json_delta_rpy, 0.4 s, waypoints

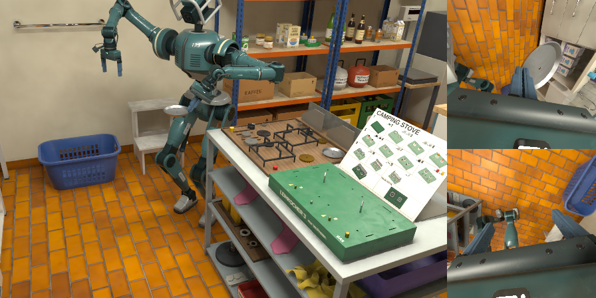R 389 -303 1036, 0 0 -100, 0 -100 0, 110. L 440 280 987, 40 -41 -82, 58 -58 57, 1. Base. Camera 1797 1368 1662, -75 -49 -45, -57 82 4

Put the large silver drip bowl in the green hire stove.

{"right": {"position": {"x": 0.2, "y": -0.5, "z": -0.3}}, "left": {"position": {"x": 0.2, "y": -0.2, "z": 0.0}, "grip": 0.00}, "base": {"forward": 34.8, "left": -13.6, "turn_left": 3.1}}
